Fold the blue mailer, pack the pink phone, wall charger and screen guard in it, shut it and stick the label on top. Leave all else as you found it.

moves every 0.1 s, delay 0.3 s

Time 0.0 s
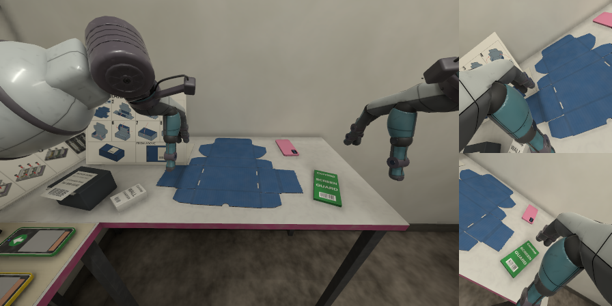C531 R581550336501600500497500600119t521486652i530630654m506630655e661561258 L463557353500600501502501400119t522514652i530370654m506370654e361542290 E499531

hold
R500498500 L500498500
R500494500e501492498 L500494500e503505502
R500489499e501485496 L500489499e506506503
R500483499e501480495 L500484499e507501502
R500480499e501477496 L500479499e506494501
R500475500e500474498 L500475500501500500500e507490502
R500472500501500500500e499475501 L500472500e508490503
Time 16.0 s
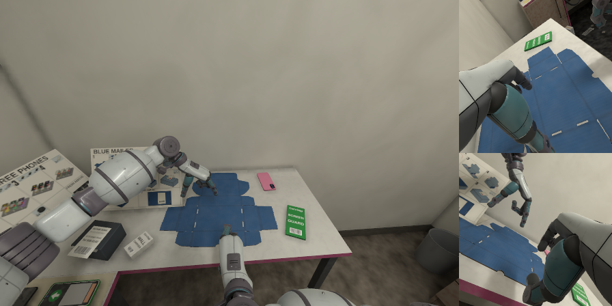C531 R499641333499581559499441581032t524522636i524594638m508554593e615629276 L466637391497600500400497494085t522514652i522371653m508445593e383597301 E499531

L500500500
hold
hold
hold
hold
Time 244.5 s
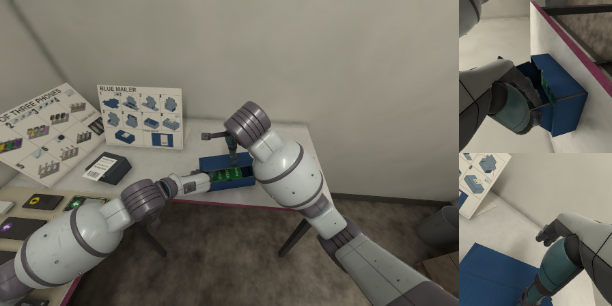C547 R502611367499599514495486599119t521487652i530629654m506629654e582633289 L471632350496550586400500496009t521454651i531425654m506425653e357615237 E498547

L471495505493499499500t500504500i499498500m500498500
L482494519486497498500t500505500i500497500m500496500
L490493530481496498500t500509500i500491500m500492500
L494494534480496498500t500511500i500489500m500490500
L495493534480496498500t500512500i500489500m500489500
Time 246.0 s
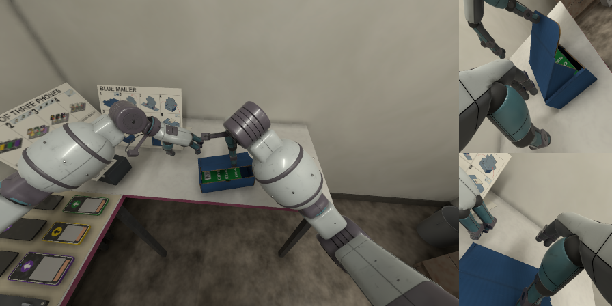C547 R502611367499599514495486599119t521487652i530629654m506629654e582633289 L455626376496596526402501483080t522492653i530392655m506392655e363596279 E498547

R506511502502492500500 L521507532482499498500
R507514498504494501500 L528509526484499499500
R505513493505497501500 L537511518486499499500
R502514489505499501500 L544512511489499499500
R501514490505500501500e515507479 L547512507491499499500
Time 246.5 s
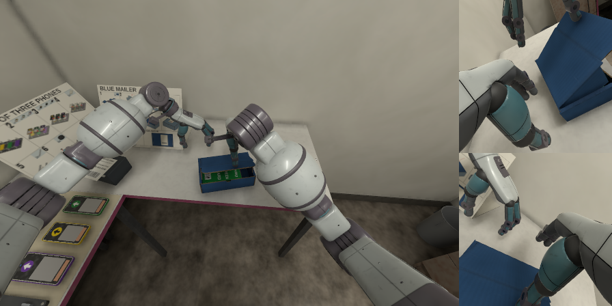C547 R504614367499599515488485598119t522487652i530629654m506629654e587634285 L465630391502600491402500482080t521492653i530392655m506392655e385595301 E498547

R501516491505500501500t498500500e515507479 L550514505492500500500
R502517492505500501500 L550514505493500500500
R502519493505500501500t500502501 L544517503494500499500
R501518493506500501500 L534519501495499499500
R500518494506499500500t500503501 L519520497
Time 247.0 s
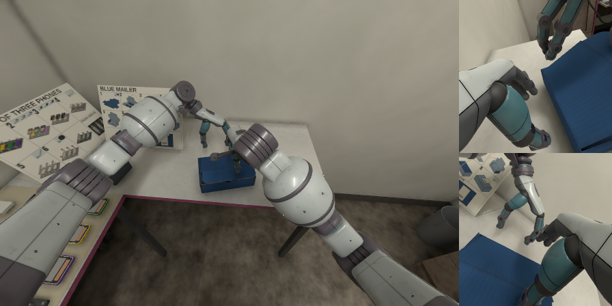C547 R505620363497597522487477597119t521485651i530629654m506629654e593638277 L489636396503596472402498481080t521492653i530392655m506392655e408596314 E498547

R500519494506499500500 L507519493e501507496
R501519496506500501500 L501513490
R501519496506500501500 L501506490
R501513497 L501502493500500500500
hold
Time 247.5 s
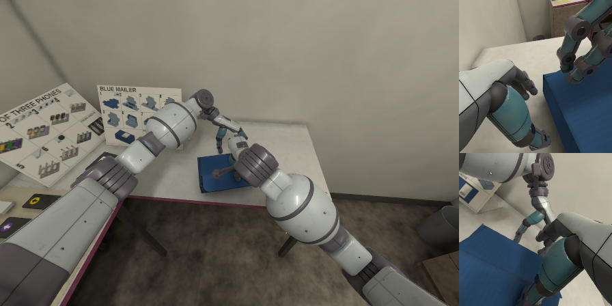C547 R505627360496596529487471595119t521487652i530629654m506629654e596640269 L501645394504594466402497481080t522492653i530392655m506392655e416599315 E498547

hold
hold
hold
R500502501
R499507500499499500500
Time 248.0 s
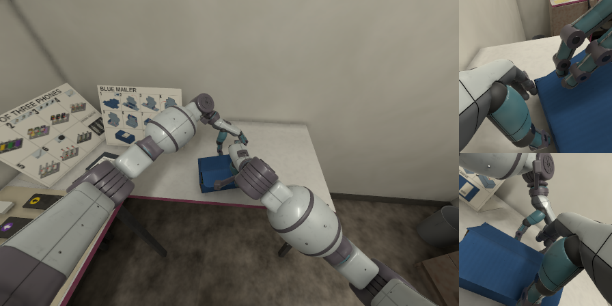C547 R505631359495594533487467593119t521487652i530628654m506629654e599642263 L501646392504594467402498481080t522492653i530392655m506392655e414601313 E498547

R497513500497498500500t501502501 L500501500
R497516500495497499500
R497515500496497499500
R498514501501498500500
R498515502506499501500
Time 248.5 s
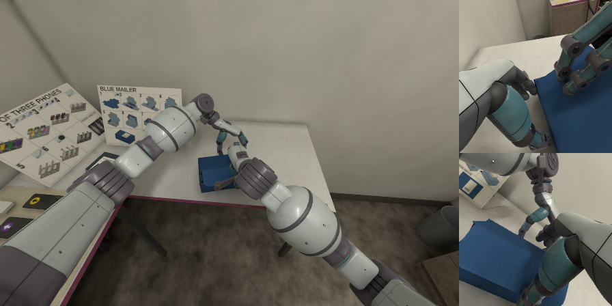C547 R504635358495596529484471594119t521487652i530628654m506629654e599642263 L501646392504594467402498481080t522492653i530392655m506392655e414601313 E498547

R498513504509500502500
R498512505508500502500
R499508502503500501500m500498501
R500503499497500500500e502498505
R501501495489500498500
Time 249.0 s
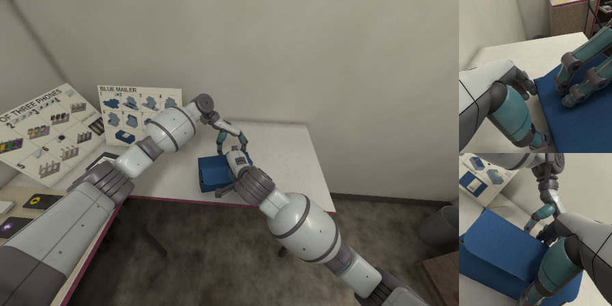C547 R503640360493593536483464592119t522487652i530630653m506631654e601643259 L501646392504594467402498480080t522492653i529392655m506392655e414601314 E498547

R502500492484500497500i500497501m500496501
R502499488485500497500i500494502m500493501
R503501484490500498500i499491503m500489502
R503505482497500500500t500504501i499488505m500486503
R503507483501500501500t500506501i500486505m501484503
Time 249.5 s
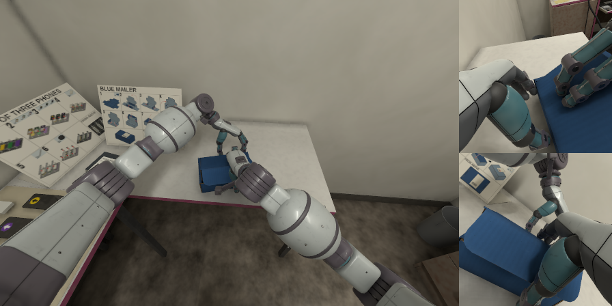C547 R504640357495596526482473595119t522486652i530636651m506638653e601642261 L501646391504594467402498481080t522492653i530392655m506392655e414601313 E498547

R502507489501500500500i500485505m501483503
Rt499506502i500486505m501483503
Rt499507502i500487504m500484502
R500507499496500500500t499509503
Rt499512503i500487504m501484502
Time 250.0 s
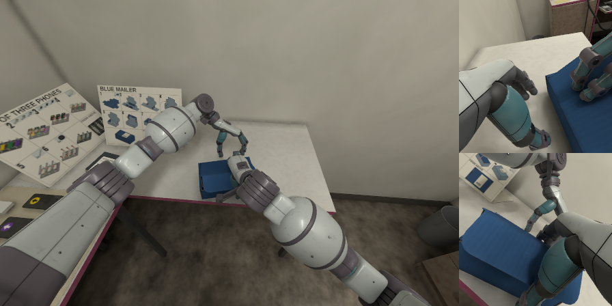C547 R505639351495596528482471594119t523486651i530631653m506633654e602643257 L501646391504594467402498481080t522492653i530392655m506392655e414601314 E498547

Rt499512503m501484502
Rt499513503i500486504m501483502
R500504498498500499500
R500501496502501500500i499485504m500482502
R501498495506501501500t499508501
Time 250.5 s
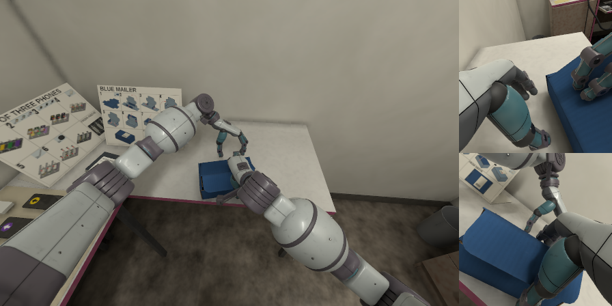C547 R505639351494595529483470594119t522488652i530631653m506632654e603643256 L501646391504594467402498481080t522492653i530392655m506392655e414601313 E498547

R501496495508501502500t499505501e508500486
R500495499507501502500t499502500i500492502e505500491
R498497505504501501500t499499499i500497501m501495500
R497499510500502500500i501501500m501500500
R496500514498503500500i500506498m500504499
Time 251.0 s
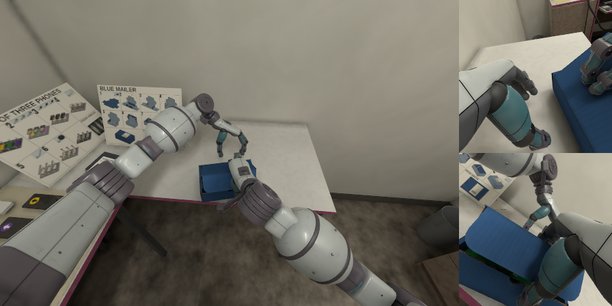C547 R505637350493591542485458589104t521493653i529618657m506618656e606643249 L501646391504594467402498481080t522492653i530392655m506392655e414601313 E498547

R496501515498503500500t501501500i500509497m500506499
R496501514498503499500t501502501i500509497m499506499
R497501514497502499500t502502501i500510497m500506499
R498502515495502499500t502501501m500506500
R498503516494501499500i500505498
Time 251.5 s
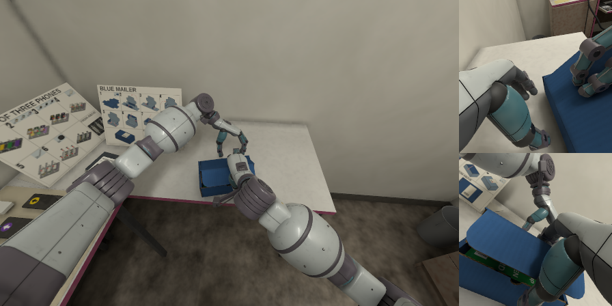C547 R504637355494591541488459590109t521492652i529621656m506622655e601644253 L501646391504594467402498481080t522492653i530392655m506392655e414601313 E498547

R498504515493500499500t501500500
R498503516492500499500e493494521
R499504516491500499500t500501500m499500500e492494522
R499504513493500500500t499501500i501503499e494496517
R500504506496500500500
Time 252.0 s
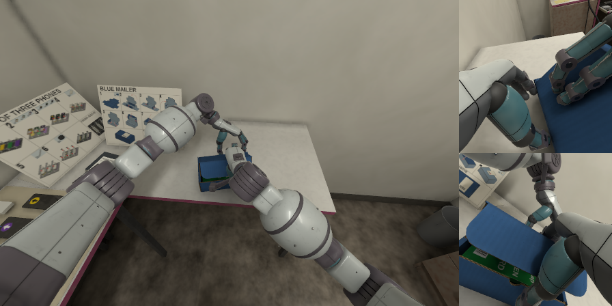C547 R502638362496594533489467594116t523492652i529627654m506629655e595644261 L501646392504594467402498480081t522492653i530391655m506392655e414601313 E498547

Ri501504499
hold
R501502501t498502500i500503499m501500500 Li501501500
Ri500501500
Ri500499500
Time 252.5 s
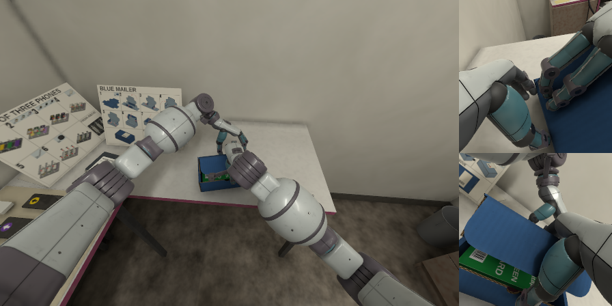C547 R502638366497597526489474596118t523491652i530629654m505630655e593643267 L501646391505594467402498480081t522492653i529391655m506392655e414601313 E498547

Rm500499500
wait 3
Rt498501500 Li502501500
hold
Rm500498500
hold
hold
Li501502500
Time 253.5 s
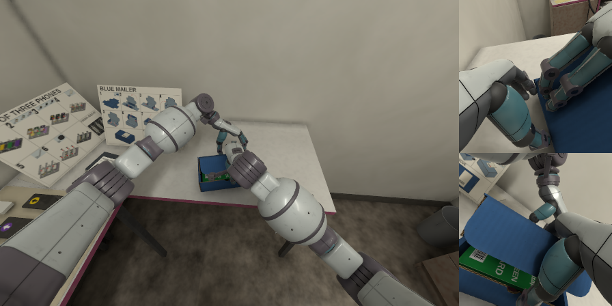C547 R502639366497597525489474596117t522491652i530629653m506629654e593643267 L501646392505594467402498480080t521492653i530392655m506392655e414601313 E498547

hold
hold
hold
Li501502501
hold
hold
hold
Rm499498500
Li501501500
hold
hold
Li501501499
Rm500498501
hold
hold
hold
Rm501498500
Li501502501
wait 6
R500496499504499500500
R499491498508498501500m500499501
R499488497510498502500
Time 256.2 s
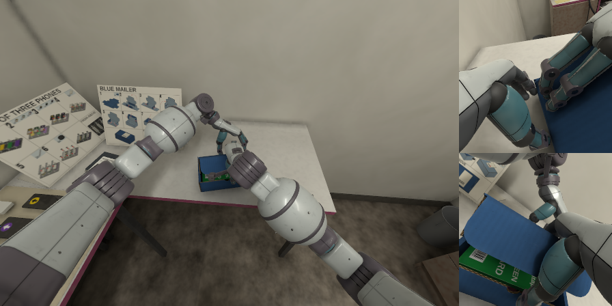C547 R502639366497597525489474596117t522491652i530629653m506629654e593643267 L501646392505594467402498480080t521492653i530392655m506392655e414601313 E498547

R499488497510498502500t499505502i500496501m500497500
R498488497510498501500t499504501i500498501m500499499 Li501501500
R497488497511498501500
R495490497512498502500t500501500
R493491498513499502500t501501501i500498500m500499500
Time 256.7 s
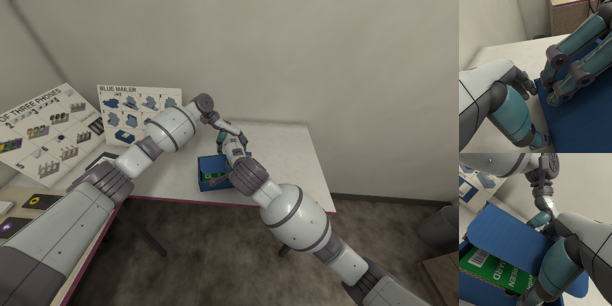C547 R501633365494592538487461591113t521493653i530627654m506627655e596643263 L501646391505594467402498480080t521492653i530392655m506392655e414601313 E498547

R491494501511500502500
R490497504508500501500t501503502i500497500m500496500
R490500506505500501500t501503501
R490502506503500501500t501500500i500498500m500498500
R490505506502500500500t500498499e493501502 Li499500500
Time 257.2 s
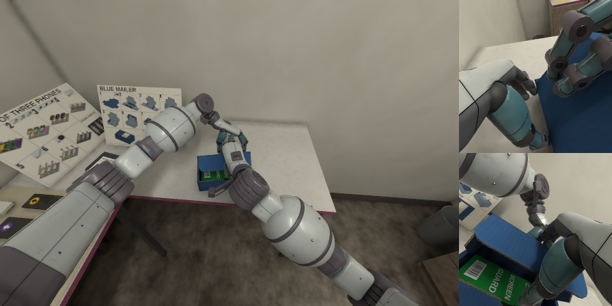C547 R498628365491584554487445583111t521495653i530625655m506626654e596645257 L501646391504594467402498480080t521492653i530392655m506392655e414601313 E498547

R490507506502500500500t500501500i500496501m500498500e493501503 Li499499500
R491508507
R493509507t500498499i499500500m500499500
R494507508t500496499i500502499
R495507507
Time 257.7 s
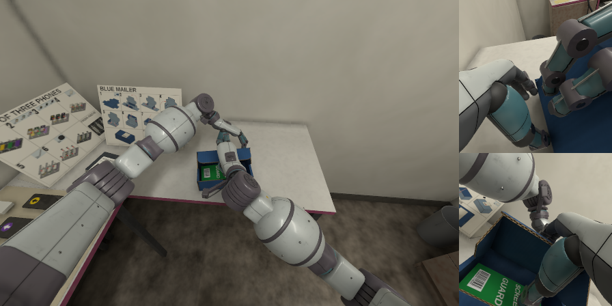C547 R493630369491580559488440579105t521496654i530621655m506623654e592647258 L501646391504594467402498481080t521492653i530392655m506392655e414601313 E498547

R496507506t500497499
R497506506
hold
R499502502
hold
